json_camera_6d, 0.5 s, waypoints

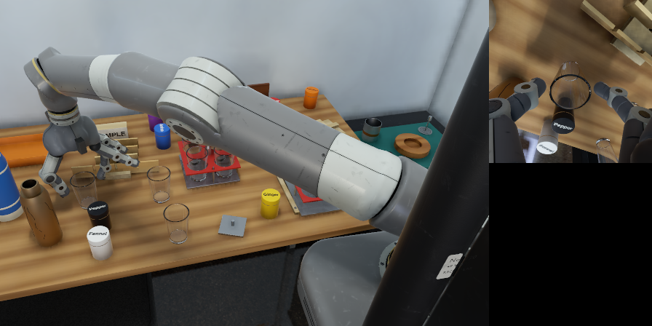R -383 40 994, -4 77 64, 75 -40 52, 69, tips 0 -48 176, 30 125 157, 0 45 178, -30 123 159. Base. Camera 761, 4 -77 -64
{"arm": {"position": [-0.383, 0.040, 0.994], "rotation": [-0.656, -0.507, 0.559, 0.753, -0.397, 0.524], "gripper": 0.069, "thumb": [0.000, -0.048, 0.176], "index": [0.030, 0.125, 0.157], "middle": [0.000, 0.045, 0.178], "ring": [-0.030, 0.123, 0.159]}, "base": [0.000, 0.000, 0.000]}

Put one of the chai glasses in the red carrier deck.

{"arm": {"position": [-0.383, 0.039, 0.993], "rotation": [-0.656, -0.508, 0.558, 0.753, -0.397, 0.525], "gripper": 0.042, "thumb": [0.000, -0.037, 0.175], "index": [0.030, 0.123, 0.159], "middle": [0.000, 0.030, 0.176], "ring": [-0.030, 0.123, 0.158]}, "base": [0.000, 0.000, 0.000]}
